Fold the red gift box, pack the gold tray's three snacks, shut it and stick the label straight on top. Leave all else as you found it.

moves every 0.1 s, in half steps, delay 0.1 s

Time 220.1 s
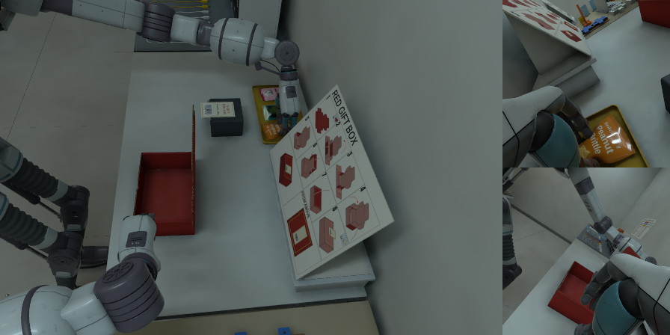C550 R461689343497597526491474596032t521532653i530584654m506584654e368668267 L551732488500600500473500596032t521471653i530420655m506418654e439668534

Lt500494500i500507499m500505500
Lt500494500i500508499m500505500
Lt500493500i500507500m500505500
Lt500493499i500506499m500505500
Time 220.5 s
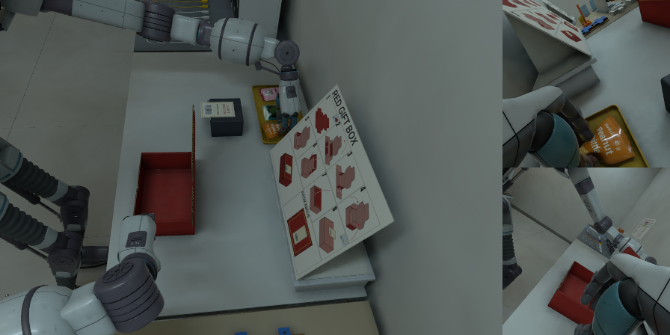C550 R461689343497597526491474596032t521532653i530584654m506584654e368668267 L551732488500600500473500596022t522467654i530426655m506424655e439668534

Lt500492499i500508499m500505500
Lt500492499i500508499m500506500
Lm500506500
Lt500493499i499502499m500506499
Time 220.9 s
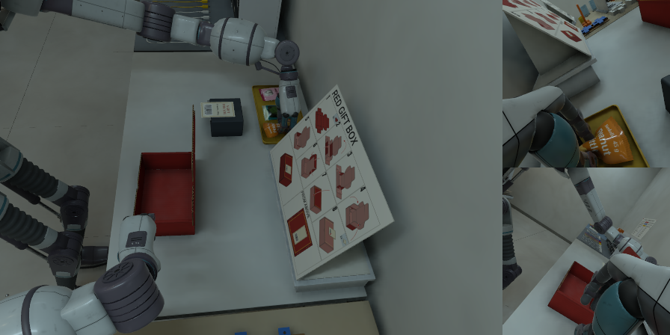C550 R461689343497597526491474596032t521532653i530584654m506584654e368668267 L551732488500600500473500596012t521462654i530431656m506429655e439668534

Lt500498499m500506499
Lm500506499
Lm500505500
Lt500498500m500505500
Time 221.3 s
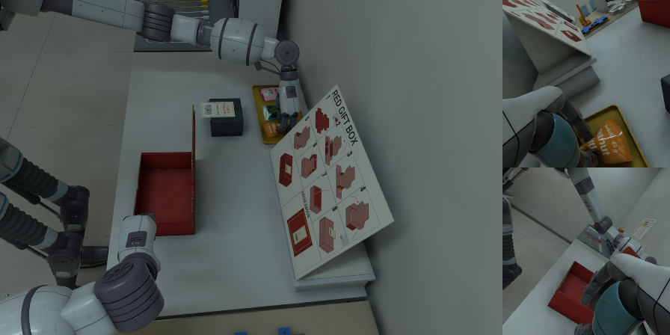C550 R461689343497597526491474596032t521532653i530584654m506584654e368668267 L551732488500600500473500596009t521462653i529430655m505434655e439668534

Lt500496499i500502499m501501499
Lt501492499i500505499m501502499
Lt501488497i500507498m501503498
Lt501488497i500508498
